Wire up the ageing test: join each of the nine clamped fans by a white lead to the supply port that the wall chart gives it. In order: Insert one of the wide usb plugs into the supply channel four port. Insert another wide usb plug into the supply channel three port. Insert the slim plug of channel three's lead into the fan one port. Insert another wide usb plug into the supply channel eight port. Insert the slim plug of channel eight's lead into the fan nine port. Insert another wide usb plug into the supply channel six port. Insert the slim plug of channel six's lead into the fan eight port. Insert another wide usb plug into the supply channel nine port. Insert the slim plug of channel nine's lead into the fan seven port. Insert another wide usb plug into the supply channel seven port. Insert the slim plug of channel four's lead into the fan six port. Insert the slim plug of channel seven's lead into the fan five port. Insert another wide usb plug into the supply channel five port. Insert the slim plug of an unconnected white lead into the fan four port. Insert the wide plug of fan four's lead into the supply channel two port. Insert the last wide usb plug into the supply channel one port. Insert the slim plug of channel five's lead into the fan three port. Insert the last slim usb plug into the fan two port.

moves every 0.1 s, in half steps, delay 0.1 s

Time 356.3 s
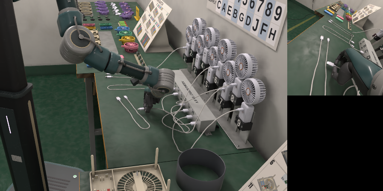C530 R508664500481598499491499600000t517535606i518556609m507545563r490543556l478542551e450582467

R502508502
R498510502
R498510502498500500500
R500508502
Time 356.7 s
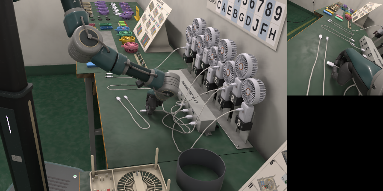C530 R509666500478597499491499600000t517535606i518556609m507545563r490543556l478542551e454583470

R500506502
R498504502t501506497i502494496
Rt500499500i500499500
Ri500501500
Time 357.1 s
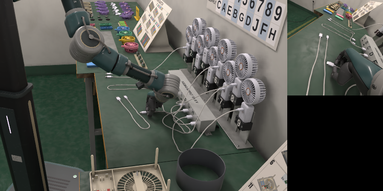C530 R510668500478597498491500600000t517535606i519556609m507545563r490543556l478542551e455583471

Rt500498500i499502500
Rt500497500i499503500
Rt500496500i499506499m500499505r500498504l500499504
Rt500498500m500498507r500499504l500499503
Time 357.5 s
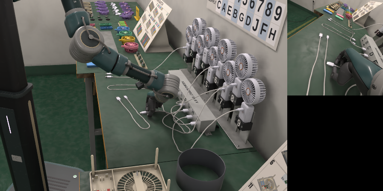C530 R510668500478597498491500600003t517533606i518558609m507545563r490543556l478542551e455583471

Rm500499507r500498507l501498506
Rm500500506l501500503
Rr500499505l500500503
Ri500499500r500500502l500500502
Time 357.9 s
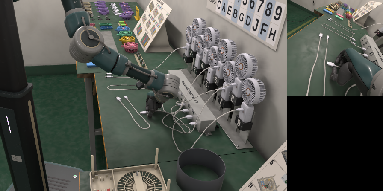C530 R510668500478597498491500600007t517531606i518563608m507543571r490540563l479540557e455583471

Rm500501502r500500502
hold
Rl501500501
hold
R500498504500496500500
R500498504500486500500
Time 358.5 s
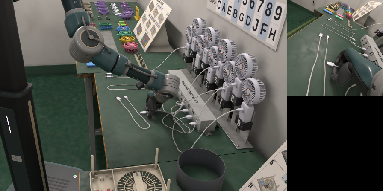C530 R510668500478597498491500600007t517531606i518562608m507544574r490540566l479540559e455583471

R500500504500484500500l500499500
R498504504500490500500
hold
hold
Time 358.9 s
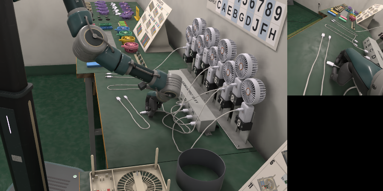C530 R510668500478597496482500598007t517531606i518562608m507544574r490540566l479539559e457583472

Rt500503500i500497500
Rt500505500i500495500
Ri501495500
Ri501495500
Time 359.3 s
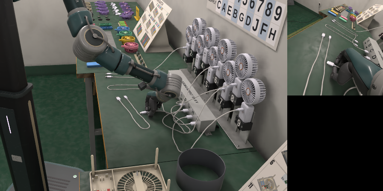C530 R510668500478597496482500598002t518535606i518559608m507544574r490540566l479539559e458583472

Ri501495500
Rt500502500i500495500
Rt500502498i500497498m500500499
R498502502t502513493i503487492m500500497r500500497l500501498
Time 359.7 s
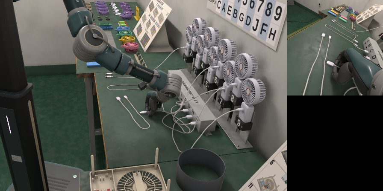C530 R510668500478597496482500598000t518536606i519554608m507544574r490540566l479539559e458583472

Rt503521486i505481485l501500497
Rt503523485i505480486m500500497r500500497l501501497
R498498502t503520487i504483488m500500497r500500497l501501498
R498490502t502516491i503486492m500500497r500500497l500500498
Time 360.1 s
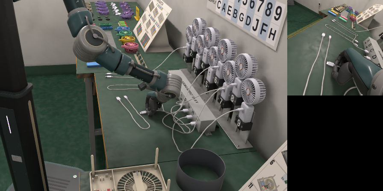C530 R510669500478597496482500598000t518538605i520551606m507544571r490540563l479540556e458583472

R498484502t501512493i502489494m500500497r500500497l500500498
R498478502t502513493m500500497r500500497l500500498
R498476502t502511495i502490495m500500497l500501498
R498474502m500500497r500501497l500501498
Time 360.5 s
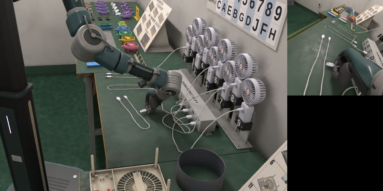C530 R510665500478597496482500598000t517538606i520551607m507544567r490540559l479540553e457582470

R498476502t502511494i502490494m500500497l500501498
R498484502t502512493m500501498
Ri502489493r499501499l500501499
hold
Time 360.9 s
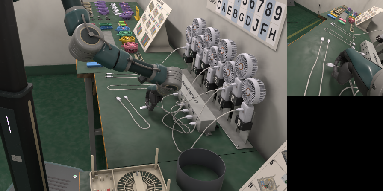C530 R510661500478597496482500598000t517538606i519551608m507545563r490541557l478541551e455581468

Rt502513492i502488492r500502499
R500498502t503514492i502488492
R500488502i502487491
R500476504498504500500t503515492
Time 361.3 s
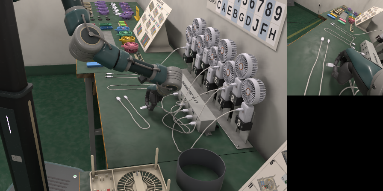C530 R510661500478597496482500598000t517538606i520551608m507545563r490543556l478542551e455581468

R505470508480526500500
R513472513464548503500t503516491i503486490
R519476516459564507500
R523482516465572509500t503517490i503485489
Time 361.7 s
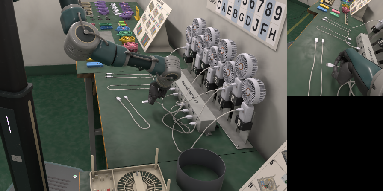C530 R512655501474595485505517598000t516538606i519551607m507545563r490543556l478542551e453578464

R525484514477576510500t504519488i504483487
R527484512491578511500t505521486i505481485
R525484510499580508500t505523484i505479483
R523484510504580504500
